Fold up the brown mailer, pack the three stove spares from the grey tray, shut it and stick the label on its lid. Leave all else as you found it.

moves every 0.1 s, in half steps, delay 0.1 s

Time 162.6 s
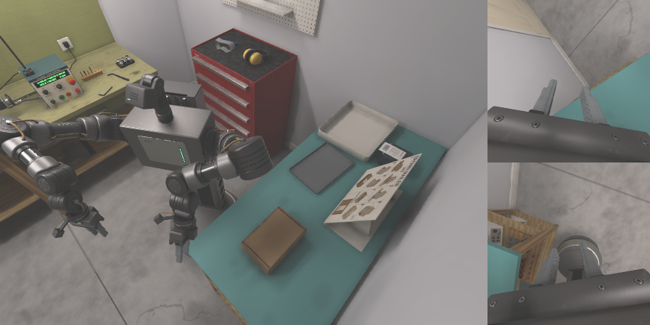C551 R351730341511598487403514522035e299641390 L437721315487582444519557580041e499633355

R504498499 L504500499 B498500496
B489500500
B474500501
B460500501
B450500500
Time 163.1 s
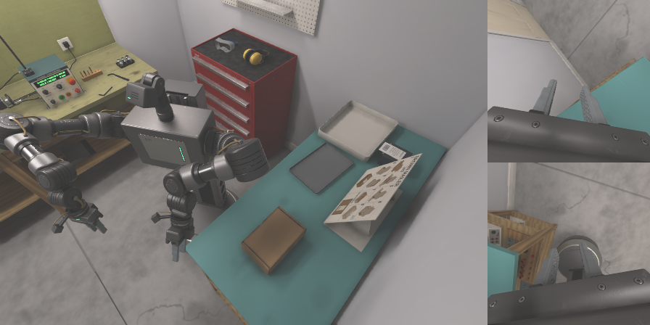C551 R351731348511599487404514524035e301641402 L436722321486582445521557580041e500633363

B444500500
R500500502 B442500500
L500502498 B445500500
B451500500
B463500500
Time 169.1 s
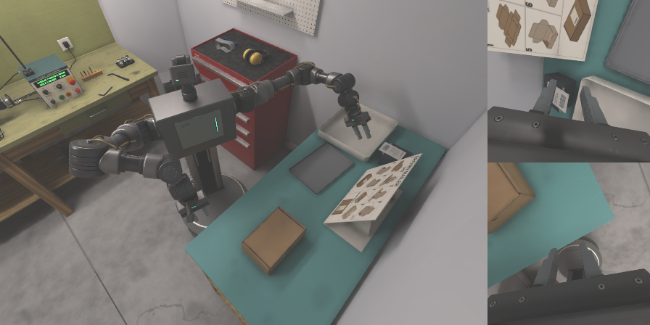C551 R450730358517598497411514456035e378641363 L643732466547572449453569555041e573689549

L517500513e497478503
L520502514e495474503
L534502523498498498500e496466501
L551508534498496498500e497456495
L562506539497496497500e501456487
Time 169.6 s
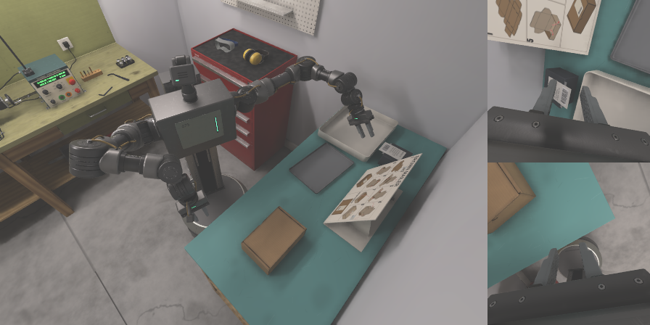C551 R449730358517598497411514456035e378641364 L648733470547572449452570553041e572684549

L574514545497496497500e509464475
L585522549497494497500e515480468
L581548533497492497500e524510460
L565574508495492497500e531542456
L540564495e522538468
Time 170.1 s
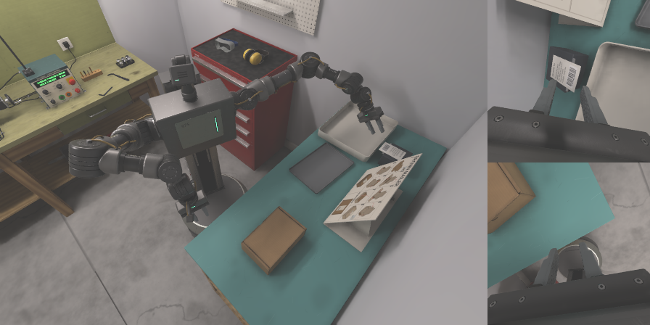C551 R449730358517598496411514456035e378641364 L668739480551569449451572549041e577681541

L518532496e509518486
L502504500e500504500
hold
hold
hold
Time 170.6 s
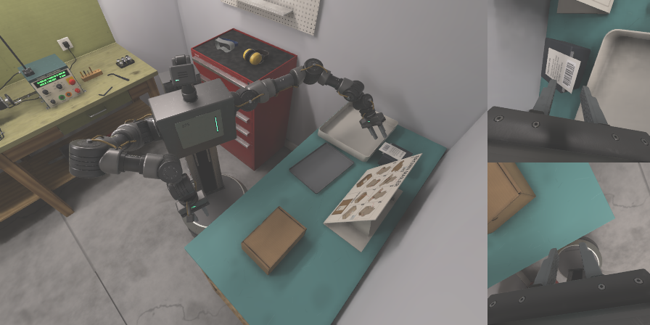C551 R449730358517598496411514456035e378641364 L671745479553568449451573547041e578683539

hold
hold
L500498502
hold
hold
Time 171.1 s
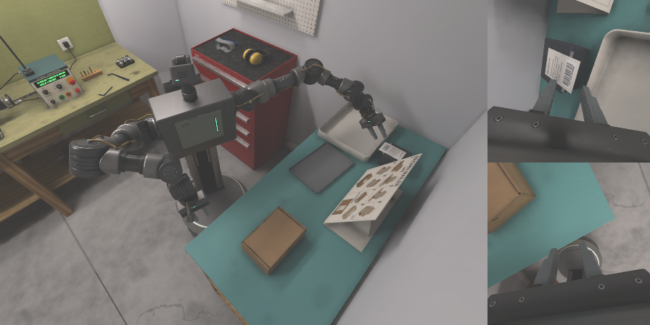C551 R449730358517598497411514456035e378641364 L672746479553568449451573547041e578683539

hold
hold
hold
L505508493
L511518487
L516526482
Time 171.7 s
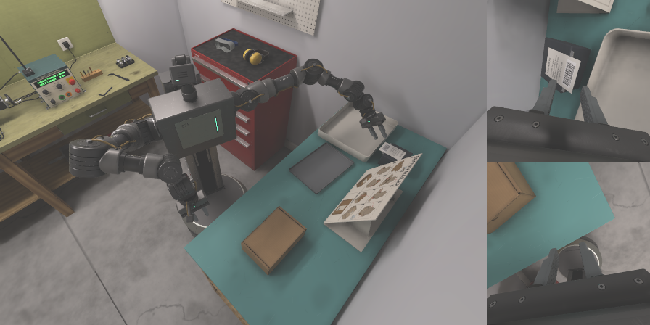C551 R449730358517598497411514456035e378641364 L672746479553568449451573547041e578684538

L519524483
L517524484
L515520486
L513520487
L514518489
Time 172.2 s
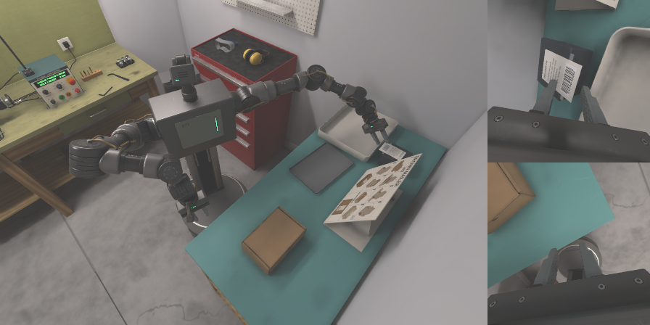C551 R449730358517598496411514456035e378641364 L677752474552568449451573547041e582689530

L516518488
L510516488
L505510493
hold
hold
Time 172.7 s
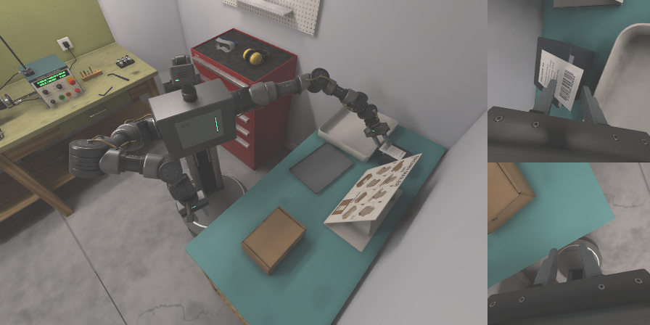C551 R450730358517598497411514456035e378641364 L679756472552568449451573547041e584687525

L498500500500500500460
hold
hold
L500500500
hold
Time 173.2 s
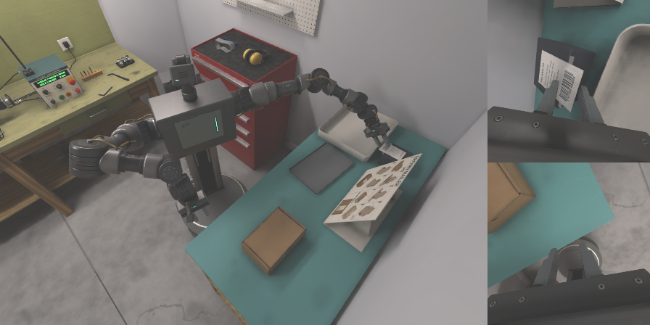C551 R449730358517598497411514456035e378641364 L679756472552568449451573547027e584688525

hold
hold
hold
L503506497
L505490497
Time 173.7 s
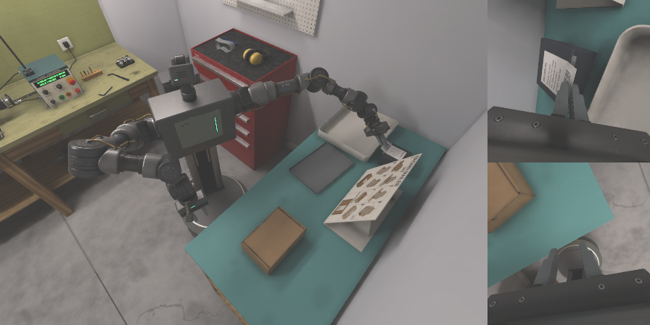C551 R449730358517598497411514456035e378641363 L679754472553567449451574547004e584688526

L510470490e501464479
L517454484e504452462
L520428479e504444454
L516414482
L512408491
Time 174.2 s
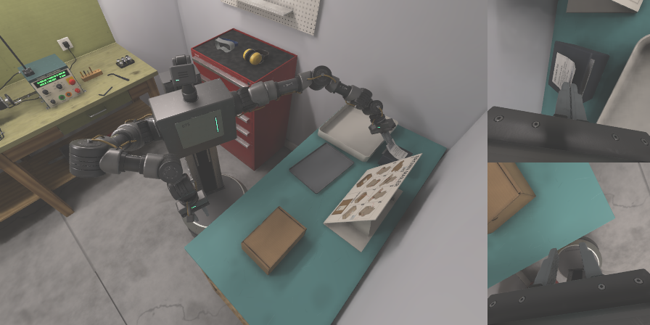C551 R449730358517598497411514456035e378641364 L682743468552568449451573547000e584677518

L507404496
L502422502
L498454500
R500500500
R500500500 L499500496
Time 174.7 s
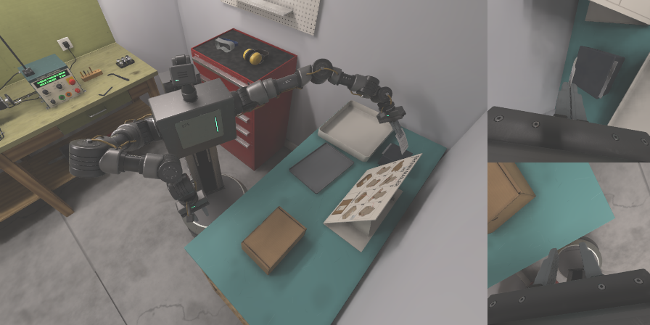C551 R449730358517598497411514456035e378641364 L683726468552568449451573547000e583670517

L502502498
hold
L496498499
L465500498488500511500
L427502496477498524500e478480564
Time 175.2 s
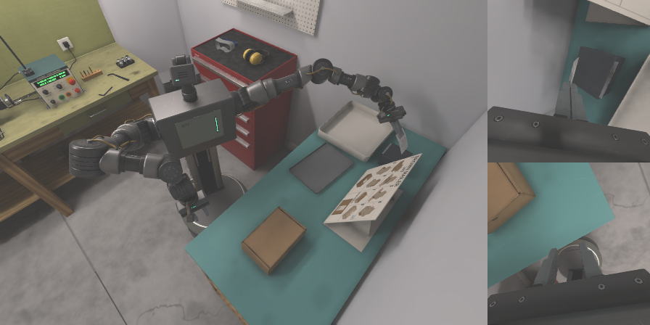C551 R449730358517598497411514456035e378641364 L683726468552568449451573547000e583669517

L403504497469498534500e471482580
L395502497468500538500
L392504496468500540500
L394506493470502542500
L394506495473502543500
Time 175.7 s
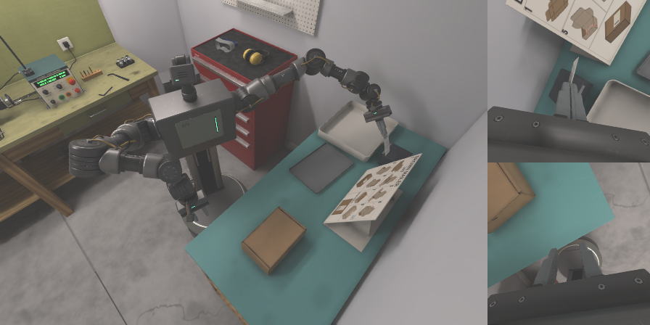C551 R449730358517598497411514456035e378641364 L659727467534565432430565528000e575667539

L394504495473502543500
L394504495475502545500
L394504493479504542500
L398500474489506525500
L403496452502508502500
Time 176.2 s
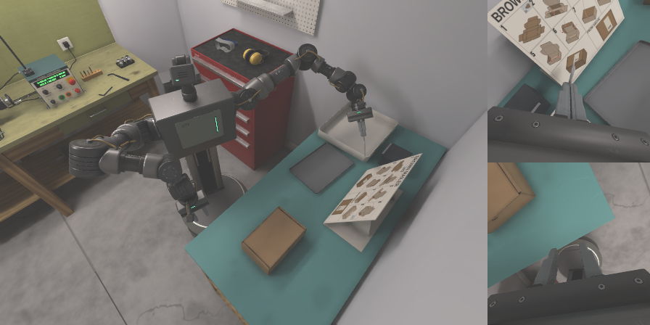C551 R449730358517598497411514456035e378641364 L634728465511558419411543518000e568668551

L404494436511510485500e483472508
L405492431514510480500e488476503
L405490433512510481500
L407492435513510483500
L407492435513510483500
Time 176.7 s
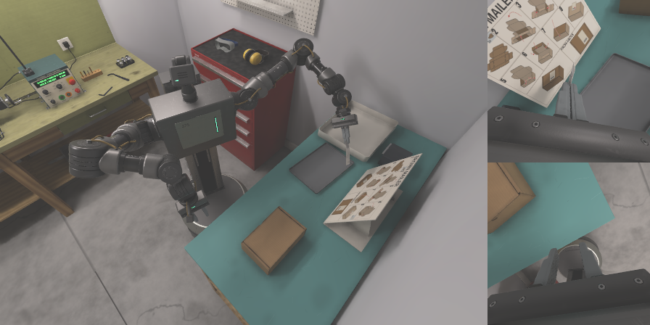C551 R449730358517598497411514456035e378641364 L613726451512563423418550527000e565663551

L407492433514510482500
L407492433514512482500
L407492433513512483500
L407492435513512483500
L409492434513510483500e523454413
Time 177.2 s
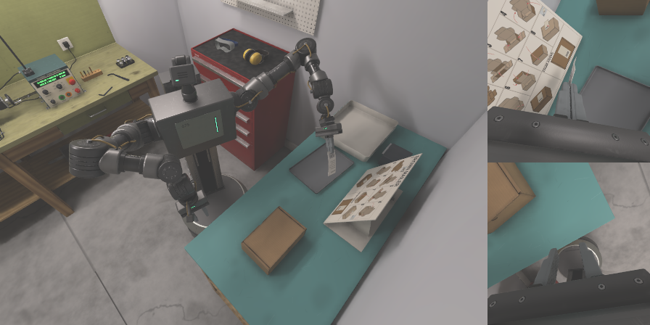C551 R449730358517598496411514456035e378641364 L588724433516570430430558542000e571659540

L409492434514510482500e508416388
L407490431515512484500e487392368
L402490430515514484500e467388354
L404490429513514485500
L405490431513514485500e448418352
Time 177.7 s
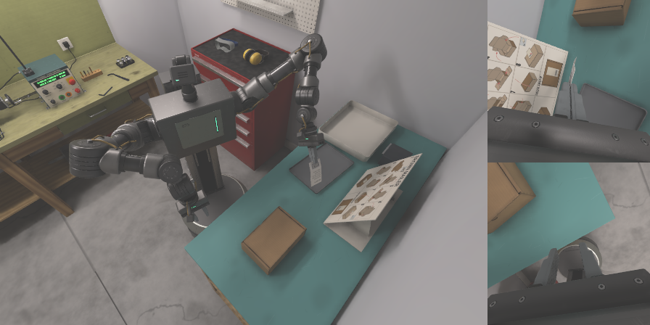C551 R449730358517598496411514456035e378641364 L568723419520575437442561554000e569640515

L405492433513514487500e452446359
L407492433515514486500e456468366
L409494434515514486500e466492374
L419494442512512489500e490522392
L434494451510510492500e514548407
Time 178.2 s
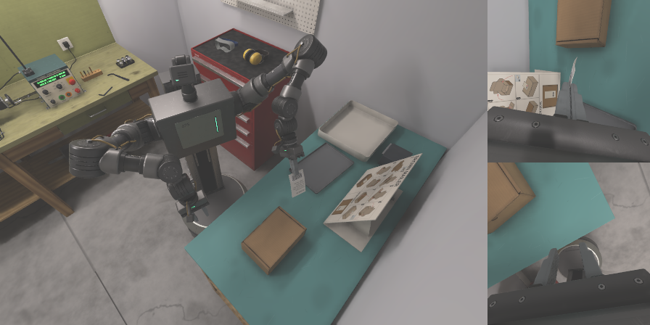C551 R449730358517598497411514456035e378641364 L543721400523580445458559569000e557629475

L446496461508508492500e529574409
L458496468507506494500e529582418
Le518554453
L492498494
L498498500
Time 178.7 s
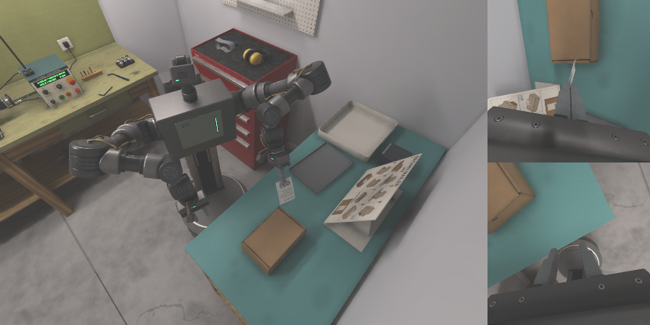C551 R450730358517598497411514456035e378641364 L533720393524582449464557574000e562642460

hold
hold
hold
hold
L505496503
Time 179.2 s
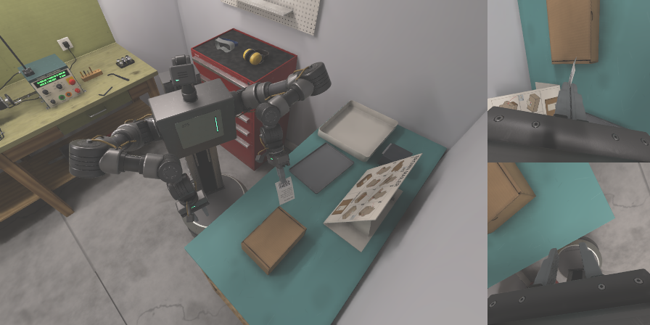C551 R449730358517598497411514456035e378641364 L533720393524582449464557574000e562642460

L516492507498498500500
L529486510498496500500
L544480515498494500500e516494544
L556472522498490500500e518488560
L568464530496488501500e521490577
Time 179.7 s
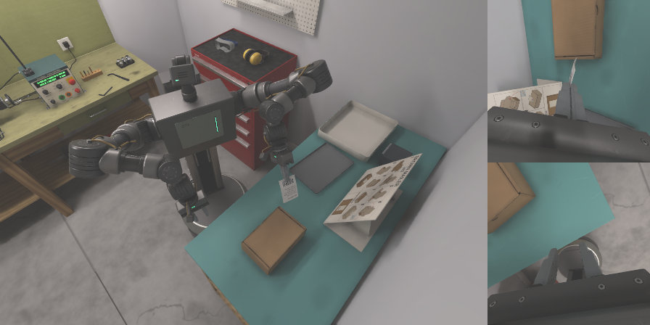C551 R449730358517598497411514456035e378641364 L538718394526582448462558572000e565642466

L579460540496486501500e525494591
L587458548494484501500e522496600
L593458557494482501500e520498606
L592460563494482501500e516506607
L590464570494482499500e512512608
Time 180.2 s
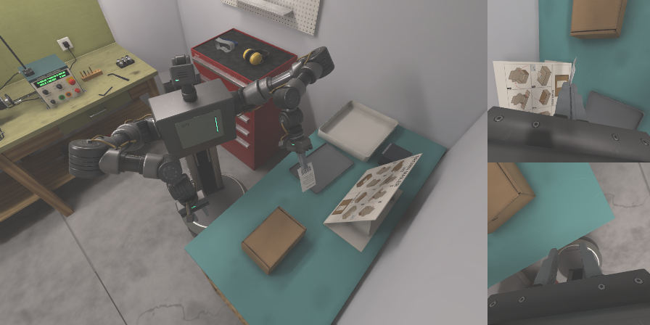C551 R449730358517598497411514456035e378641364 L560707406531580448452560564000e571641494

L587470577494482499500e510520608
L582478582492482500500e508528609
L574488582492484500500e507538603
L565500580492486500500e505548597
L556510576492488500500e508560588
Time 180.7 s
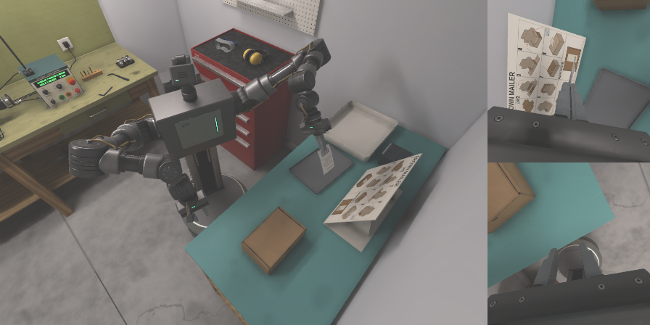C551 R449730358517598497411514456035e378641364 L580702425538576448444564553000e574649520

L544522566492492500500e510570580
L530534553492498500500e511578567
L517542539492502500500e512584553
L505546521492506500500e516592535
L490550502492512500500e518596518
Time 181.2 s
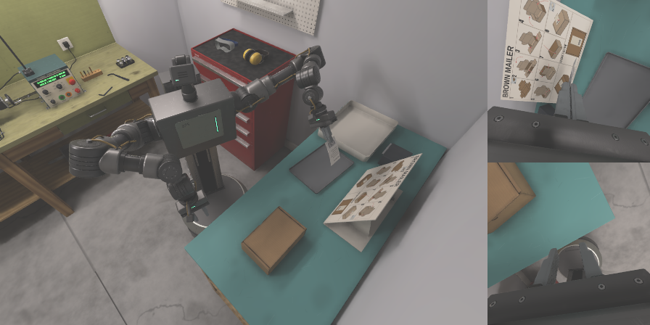C551 R449730358517598497411514456035e378641364 L588708438540573444442567546000e576665534

L478550484492518500500e519596504
L466546469492522500500e520590489
L457540456492526502500e518580478
Re498500500 L458528458494524501500e516570470
L455520457494522501500
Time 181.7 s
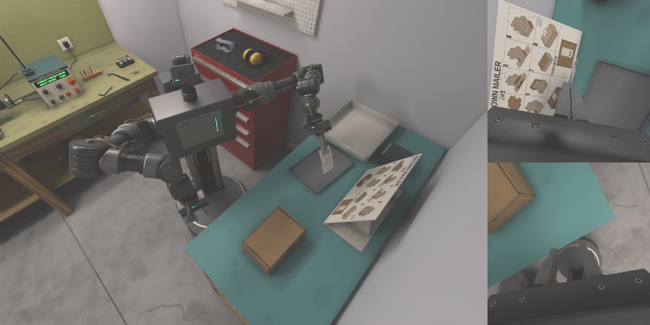C551 R449730358517598497411514456035e378641364 L581720433528568432450570550000e581691533

L448514450492526502500e515558456
L443514445495528503500e515544456
L445508449495526503500e511536450
L446500451494524501500e511530450
L452500458496522501500e509522459
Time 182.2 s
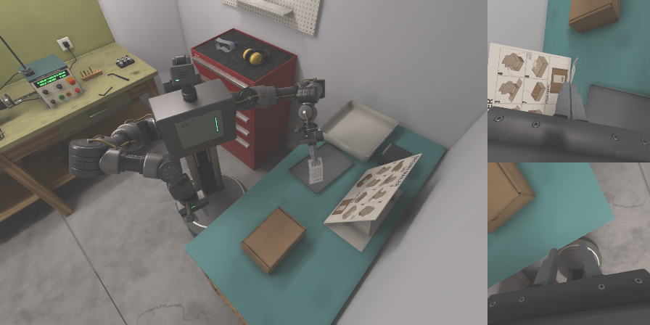C551 R449730358517598496411514456035e378641364 L570723422513565425459572556000e584701523

L458496466497520503500
L468496474497514503500
L476498483498510502500
L485498489498506500500
hold
